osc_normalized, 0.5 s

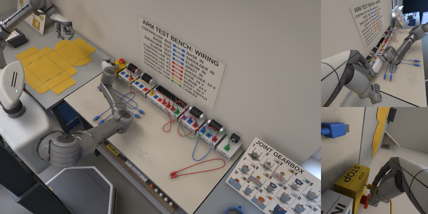R 726 278 878, 89 19 -41, -20 98 3, 0, tips 18 40 122, 20 61 123, 7 49 67, -11 46 60. L 523 423 1121, -25 -23 -94, -67 74 0, 10, tips 17 -32 122, 18 -70 124, 7 -47 80, -11 -43 71. Base. Camera 8 -815 2058, 45 42 -79, 68 -73 0

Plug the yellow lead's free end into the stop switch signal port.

[-0.002, -0.001, -0.054, 0.000, 0.000, 0.000, 1.00, 0.013, 0.044, -0.037, 0.012, -0.035, -0.035, 0.000, 0.000, 0.000, 0.000, 0.000, 0.000, 0.000, 0.000, 0.000, 0.000, 0.000, 0.000, 0.81, 0.000, 0.000, 0.000, 0.000, 0.000, 0.000, 0.000, 0.000, 0.000, 0.000, 0.000, 0.000, 0.000, 0.000, 0.000]
